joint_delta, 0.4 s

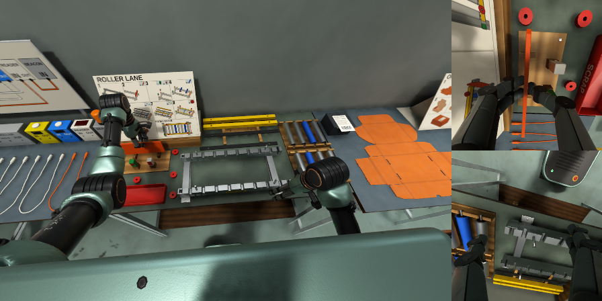R joints -19 19 140 17 -107 -93, 334 -270 130, 21 0 -98, -30 95 -6, 126, tips 0 -75 146, 12 74 147, -12 74 147. L joints 40 12 60 9 -101 -6, 612 343 106, 0 0 -100, -100 0 0, 0, tips 0 7 145, 12 -9 146, -12 -9 146. Torso joints 891. Base. Camera 125 -5 731, 55 -5 -83, -8 -100 0

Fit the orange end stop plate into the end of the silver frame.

Rt500500500i500500500m500500500 L532509574507393508500t500469479i500526486m500525486 B500500500
